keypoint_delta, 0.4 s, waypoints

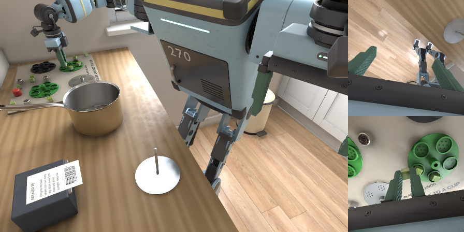R -515 442 928, 0 100 0, -11 0 99, 16. L 172 203 226, 0 100 0, -74 0 67, 110. Base. Camera 506, -1 64 77, 100 1 0

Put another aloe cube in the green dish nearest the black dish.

R468500536498501505501501496 L500500500 B500500500
